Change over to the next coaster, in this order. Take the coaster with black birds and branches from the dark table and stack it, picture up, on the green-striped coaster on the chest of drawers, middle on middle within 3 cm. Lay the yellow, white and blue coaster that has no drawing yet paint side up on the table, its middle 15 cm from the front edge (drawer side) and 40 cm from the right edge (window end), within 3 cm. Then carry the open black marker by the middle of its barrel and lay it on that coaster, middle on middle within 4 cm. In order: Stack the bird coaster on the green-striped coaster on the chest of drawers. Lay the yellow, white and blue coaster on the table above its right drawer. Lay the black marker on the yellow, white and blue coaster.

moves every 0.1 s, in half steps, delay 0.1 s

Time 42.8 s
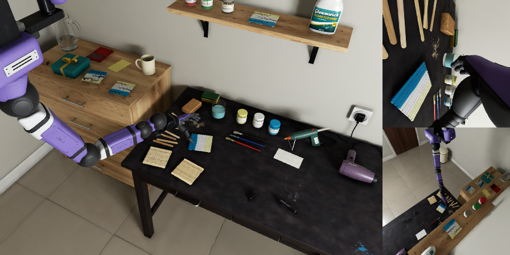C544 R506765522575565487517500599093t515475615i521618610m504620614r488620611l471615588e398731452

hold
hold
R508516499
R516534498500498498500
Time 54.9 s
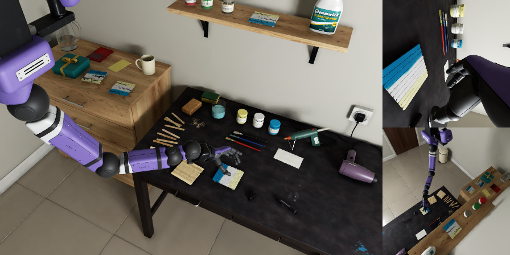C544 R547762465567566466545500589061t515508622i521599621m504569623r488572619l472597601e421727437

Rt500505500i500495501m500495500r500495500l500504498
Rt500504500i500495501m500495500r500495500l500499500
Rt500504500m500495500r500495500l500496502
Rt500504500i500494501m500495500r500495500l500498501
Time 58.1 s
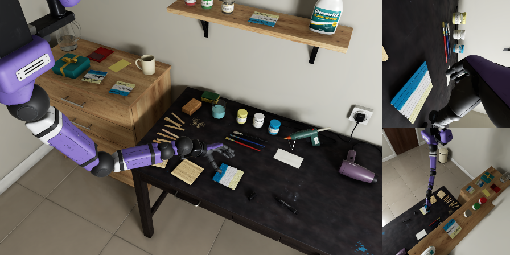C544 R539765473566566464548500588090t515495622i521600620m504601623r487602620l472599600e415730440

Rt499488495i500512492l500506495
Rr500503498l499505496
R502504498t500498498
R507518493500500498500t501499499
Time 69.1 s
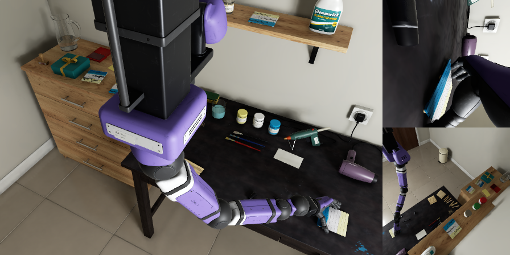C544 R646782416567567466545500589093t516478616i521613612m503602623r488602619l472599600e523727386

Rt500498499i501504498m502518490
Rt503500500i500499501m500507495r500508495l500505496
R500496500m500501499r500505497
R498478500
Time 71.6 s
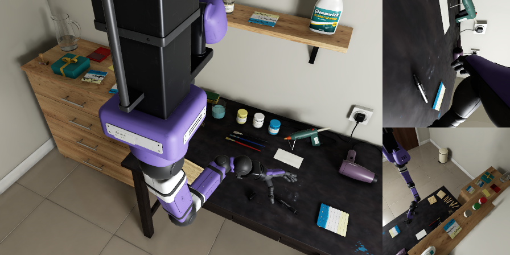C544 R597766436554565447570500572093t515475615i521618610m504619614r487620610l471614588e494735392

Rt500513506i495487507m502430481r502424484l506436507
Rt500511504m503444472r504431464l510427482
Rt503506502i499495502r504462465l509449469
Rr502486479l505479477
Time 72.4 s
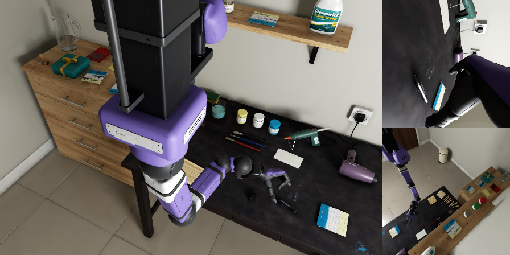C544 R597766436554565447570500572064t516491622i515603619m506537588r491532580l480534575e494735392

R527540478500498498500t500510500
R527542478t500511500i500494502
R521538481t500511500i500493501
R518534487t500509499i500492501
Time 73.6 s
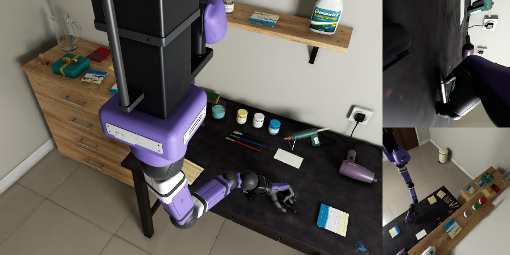C544 R604782430555565447569500572023t512518622i515574623m506536587r491532578l481532571e495735390

Rt505525492i506465490r500499496
Rt503510497i503482495m500498496r500499496l502499496
Rt501500500i501492498m501498496r500499496l502499496
Rt500494502i500501501m501498496r500499496
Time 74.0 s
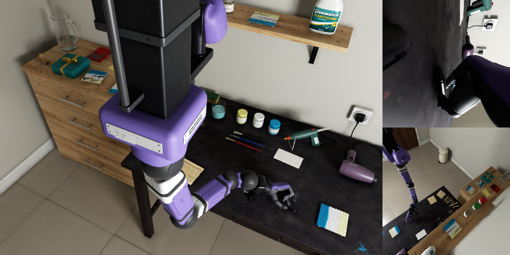C544 R605782431556565448569499572000t515530619i517555621m506534583r491530575l483531566e495735390

Rm501499496r500499496l501500496
Rt501505500i501495498m500499496r500499496l501500497
Ri501492498m500499496r500499496l501500497
R498502498m500499496r500499496l500500498
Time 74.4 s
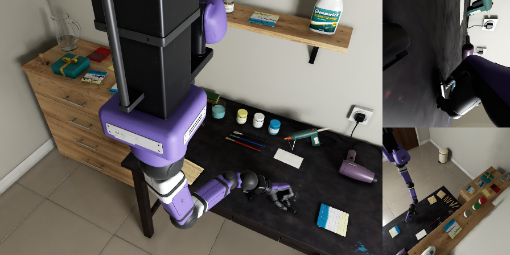C544 R605782430556565448569499572003t514527621i517556621m507532578r492529571l483531561e495735390

R497494496m500500497r500500496
R498480498t502506499i502492497
R500460500i501494498m500501498
R506448501t501505499i501497499m500501501r500501499l501501502
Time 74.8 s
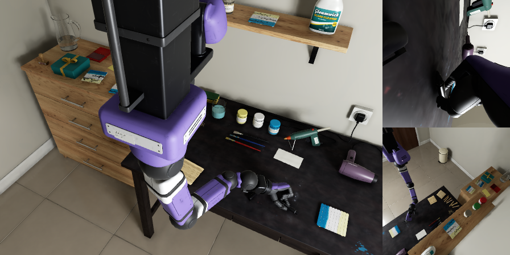C544 R604780430555565448569500572000t515527621i517553620m507532574r492529567l483530559e495736389

R527442490i500497499m500501502r500501500l501501503
R556446480m500501504r500501501l501501504
R584466469500502500500r500500501
R600490463500504500500
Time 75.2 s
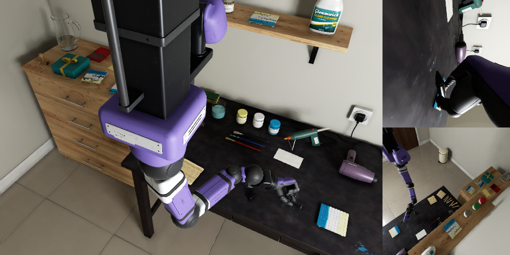C544 R609769428555565448569500572001t515528621i517554620m507533575r492530568l483531561e497735391

R607504460500504500500
R609506459500504500500
R606506462i501495498
R598506463500502500500t500506499i501494498
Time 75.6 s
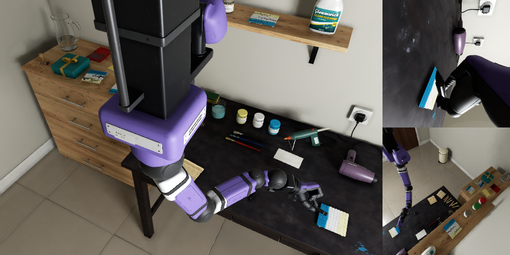C544 R631769420554565446571500570001t515528621i517554620m507533577r492530570l483531562e511731394

R580504470t500507498m500500499r500500497l501500500
R560502479t501508498i501493498m500500498l500500499
R531502489m500499497r500500496
Rt501506499i501494498l500500499
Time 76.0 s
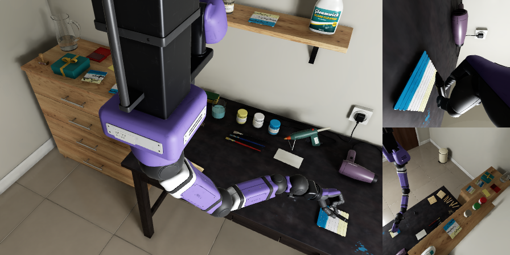C544 R648769414553565445572500570001t514528621i517554620m507533576r492530569l483531561e525724395

Rt501504499i501496499m500500499r500500498l501500501
Rm500500502r499500500l501500502
Rt501505499m500501503r499500501l501500503
Ri500496499
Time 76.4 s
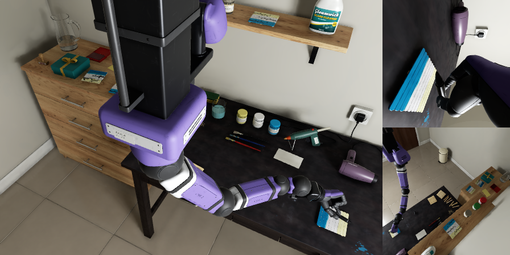C544 R649769413553565445572500570001t514528621i517554621m507533575r492529568l483531560e526724395

R500508502
R503522506
R505532507
R503530508
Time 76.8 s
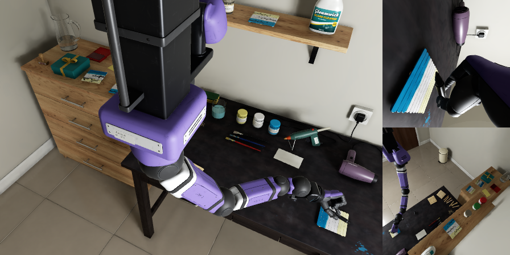C544 R649771414553565445572500570001t514527622i517554620m507534577r492530570l483531562e527723396

R503524504
R500522502
R500520500
R500518500
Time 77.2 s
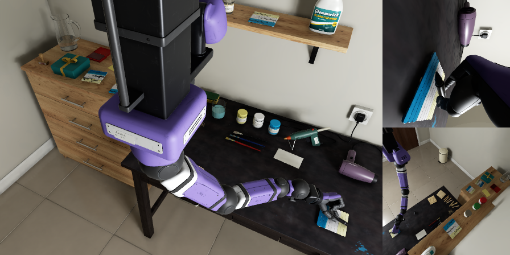C544 R650777415553565445572500570001t514527622i517554620m507534577r492530570l483531562e528722397

R500514500
Rm500500501r500501500l501500502
hold
hold
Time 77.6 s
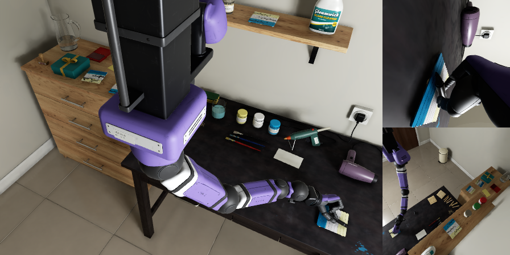C544 R650779415553565445572500570001t514528622i517554620m507534578r492530570l483531563e529721397

Rt501503500i500498500r500500499l500500501
Rt501500500i500499500m500500499l500500499
Rt500498500i500501500
Rt500497500i499503501
Rt500496500i499504501
Rt501492500i498513502m500501503r500500502l500500502
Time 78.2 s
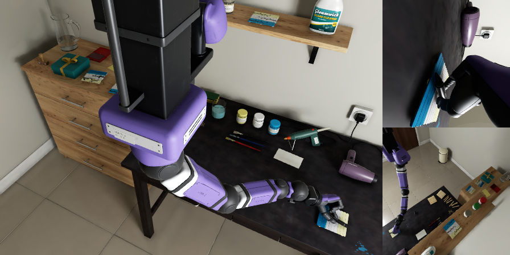C544 R650780415553565445572500570004t513525622i517554621m507534577r492530570l482531562e529721397

Ri498519502m500501506r500500505l500501504
Ri498520502m499502507
Rt502497500i499514500m499502506r499500504l500502504
Rr499501503l500501505
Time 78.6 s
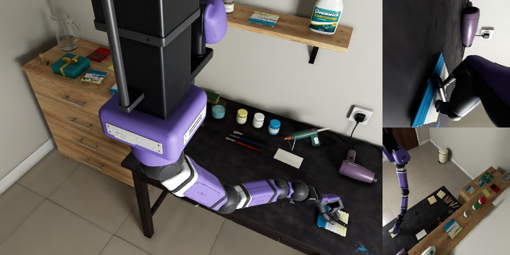C544 R650780415553565445572500570019t513519622i515571623m507535582r492530574l482531565e529721397

R500494498i500500499m500501502r500501503
R500480498t502504500r500501502
R500468500t502517497i502485499m500499499r500500498l501500500
R502462502t503530491i504472494m500498496r500499496l501499497
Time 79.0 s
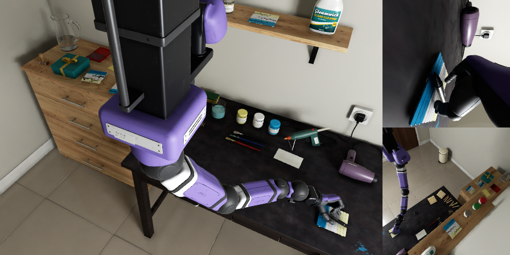C544 R649778415553565445572500570023t515518622i515576622m506536586r491531578l482532569e529722396

R500470502t500500501i500500501m500500501r499500500l500500501
Rt499497502i499504501r500500501
Rt500504500i500496499m500500499r500500498l501500500
R500500500t499494501i499504500m500501501r500500501l500501502
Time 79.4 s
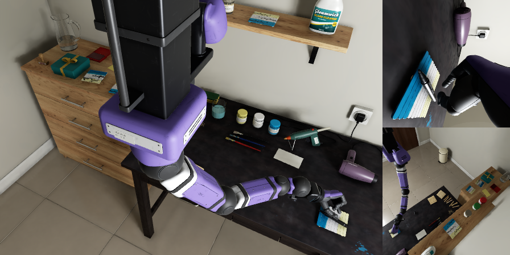C544 R650772415553565445572500570005t516531620i516566623m506536586r491531577l482532569e528723396

hold
R493490497t499482503i499517502
R481474495t500480501i500520500m500500501
R464454491502500502500t500474501i500524499r500500499
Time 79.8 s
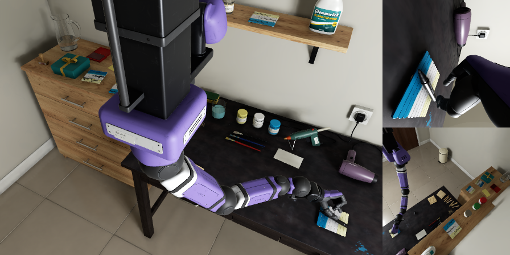C544 R649772415553565445572500570013t515525621i515570623m506537586r491531579l482532570e527723396

R450436489t500475500i500525496
R441424487502502502500t500479500i500519496
R437420487502502502500t500487499
R446428488
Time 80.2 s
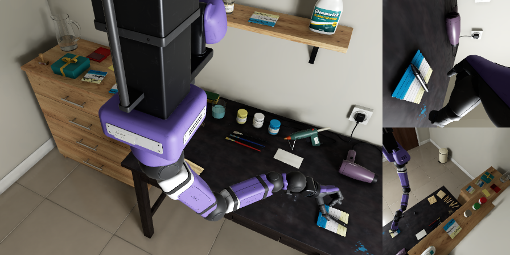C544 R640760412553566446572500570056t515496623i515599620m506536587r491531579l482532570e518728393

R456442488500500502500
R473462492
R487482496
hold
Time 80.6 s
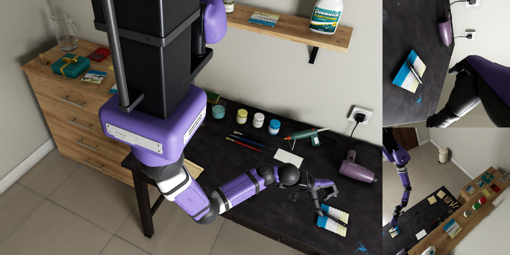C544 R630748410552567447572500570065t515490622i515603619m506536587r491531579l482532570e512731392

hold
hold
hold
hold
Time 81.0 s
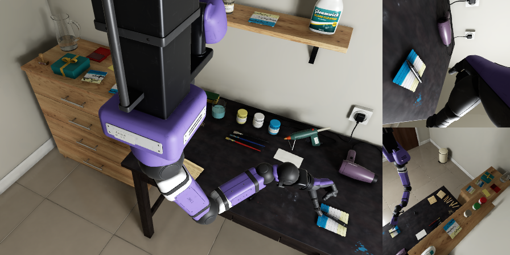C544 R630747410552567447572500570065t515490622i515603619m506536587r491531579l482532570e512731392

hold
hold
hold
hold
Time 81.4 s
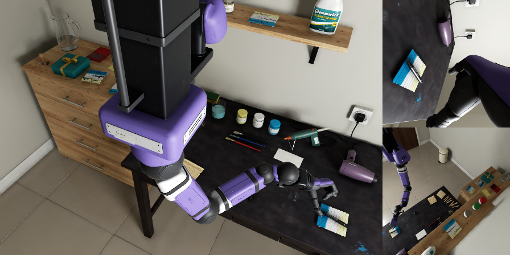C544 R630747410552567447572500570065t515490622i515603619m506536587r491531579l482532570e512731392

done
